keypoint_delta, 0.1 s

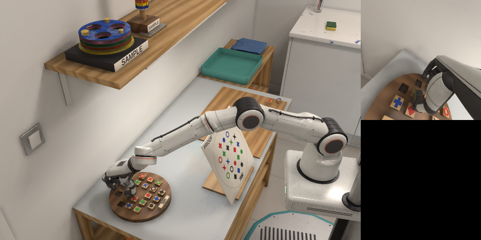R -280 1180 1055, -1 100 0, -88 -1 47, 27, tips 23 33 152, 23 100 157, 9 62 105, -14 57 94, -30 56 84. Base. Camera 1971, -1 60 80, 100 2 0

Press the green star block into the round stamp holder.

R504522501504500498496500502t501499503i500500500m500500500r499500499l500500500 B500500500
